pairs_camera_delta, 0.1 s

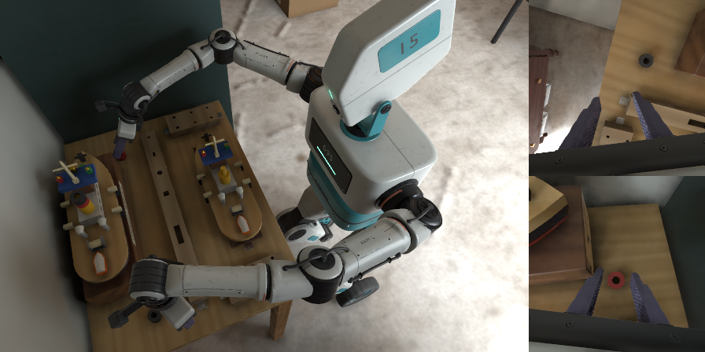R -491 -94 1199, -49 52 69, -13 -83 54, 48. L -197 318 834, 0 54 84, -73 -58 37, 56. Base. Camera 1011, 0 -54 -84

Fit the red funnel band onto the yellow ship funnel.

R: position x=+0 y=+4 z=+6 | base forward=+0 left=+0 turn_left=+0.0
